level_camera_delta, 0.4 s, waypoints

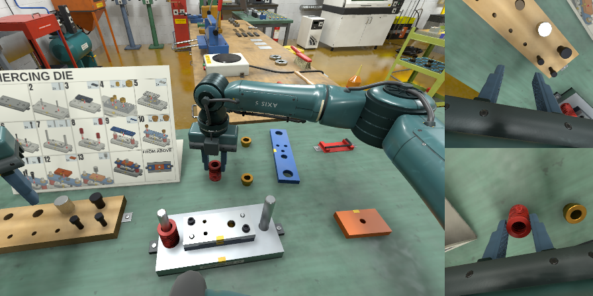R -20 382 382, 0 100 1, 99 0 -11, 33. L -339 277 188, -1 100 0, 79 0 61, 44. Base. Head -8 40. Camera 427, 0 64 77, 100 0 0

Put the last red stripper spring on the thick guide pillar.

R514455479500500500467 L500500500500500500500 B500500500 E501500
